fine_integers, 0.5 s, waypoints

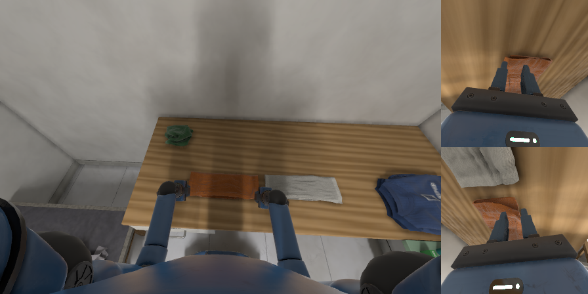R 441 -175 852, 37 14 -92, -93 3 -37, 29. L 455 200 851, 37 -14 -92, 93 3 37, 31. Base. Head 3 54. Camera 103 4 1758, 58 3 -81, 5 -100 0
44072,-17527,85190,-19495,19530,-2273,2867,45523,20004,85127,19495,19558,2244,3075,0,0,0,510,9504

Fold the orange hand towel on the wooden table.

43161,-19963,89801,-20018,19993,-1453,3814,44144,21851,89750,19960,20004,1422,3405,-14,0,0,495,9500
